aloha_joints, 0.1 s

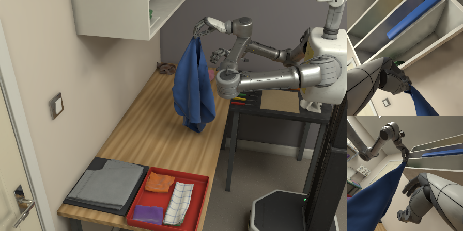R joints 6 51 -1 118 122 -34 -58, 581 -237 365, 47 71 -52, 29 43 86, 49, tips 13 18 134, 25 83 135, 6 83 135, -12 83 131. L joints 76 29 -56 119 -2 -107 77, 663 8 623, 74 3 -67, -67 -9 -74, 0, tips 18 -46 135, 27 -56 136, 8 -53 134, -11 -51 132. Torso joints 859. Base. Camera 378 1663 1195, 20 -83 -53, -97 -24 0
[1.318, 0.509, -0.978, 2.086, -0.031, -1.871, 1.342, 0.00, 0.018, -0.046, 0.135, 0.027, -0.056, 0.136, 0.008, -0.053, 0.134, -0.011, -0.051, 0.132, 0.105, 0.885, -0.019, 2.063, 2.136, -0.587, -1.021, 0.47, 0.013, 0.018, 0.134, 0.025, 0.083, 0.135, 0.006, 0.083, 0.135, -0.012, 0.083, 0.131, 0.859, 0.000, 0.000, 0.000]

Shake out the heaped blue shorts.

[1.362, 0.472, -0.996, 2.025, -0.024, -1.962, 1.366, 0.00, 0.024, -0.092, 0.108, 0.018, -0.029, 0.122, 0.006, -0.041, 0.128, -0.011, -0.051, 0.131, 0.093, 0.896, -0.040, 2.094, 2.104, -0.528, -0.997, 0.47, 0.013, 0.018, 0.134, 0.025, 0.083, 0.135, 0.006, 0.083, 0.135, -0.012, 0.083, 0.131, 0.858, 0.000, 0.000, 0.000]
